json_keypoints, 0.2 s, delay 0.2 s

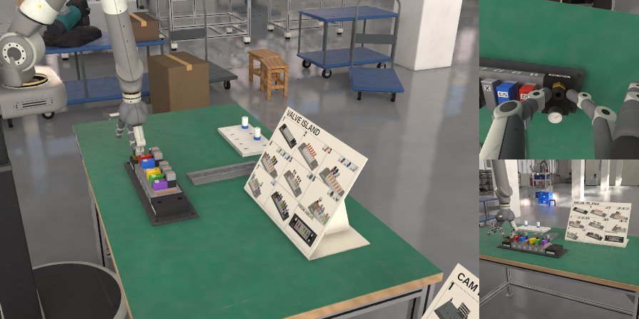R 359 -127 80, 0 0 -100, 4 100 0, 27, tips 0 -26 176, 30 123 158, 0 24 178, -30 122 159. Base. Camera -108 -1741 809, 43 80 -42, 88 -47 0
{"arm": {"points": [359.6, -127.4, 199.9, 358.3, -150.9, 79.9, 360.3, -104.0, 79.8], "thumb": [0.0, -26.3, 175.6], "index": [30.3, 123.4, 158.3], "middle": [0.0, 23.9, 178.1], "ring": [-30.3, 122.3, 158.7]}, "base": [0.0, 0.0, 0.000]}

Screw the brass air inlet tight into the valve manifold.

{"arm": {"points": [357.9, -127.2, 199.5, 371.0, -141.8, 79.5, 344.2, -113.2, 79.5], "thumb": [0.0, -23.3, 175.1], "index": [30.3, 124.2, 157.3], "middle": [0.0, 19.4, 177.1], "ring": [-30.3, 124.3, 157.2]}, "base": [-0.1, 0.0, 0.000]}
